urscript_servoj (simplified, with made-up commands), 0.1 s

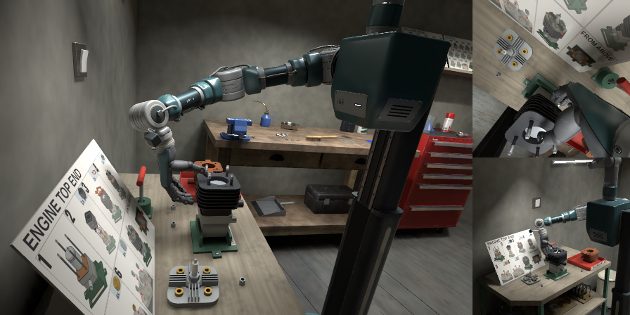R joints 74 14 -93 58 -82 95 -136, 487 -13 959, -90 -1 -44, 44 -1 -90, 72, tips 15 3 124, 21 91 125, 4 90 125, -13 91 122, -28 92 108. Torso joints 818. Base. Camera 574 645 1265, -26 -92 -30, -97 23 12
servoj([1.2869, 0.2470, -1.6272, 1.0083, -1.4255, 1.6647, -2.3793])
rq_move(63)
set_thumb([0.015, 0.003, 0.124])
set_index([0.021, 0.091, 0.125])
set_middle([0.004, 0.090, 0.125])
set_ring([-0.013, 0.091, 0.122])
set_little([-0.028, 0.092, 0.108])
set_torso([0.818])
set_base([0.000, 0.000, 0.0000])

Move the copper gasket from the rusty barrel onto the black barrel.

servoj([1.3164, 0.2296, -1.6149, 0.9639, -1.4144, 1.6950, -2.3902])
set_index([0.021, 0.090, 0.125])
set_base([0.000, 0.000, 0.0001])
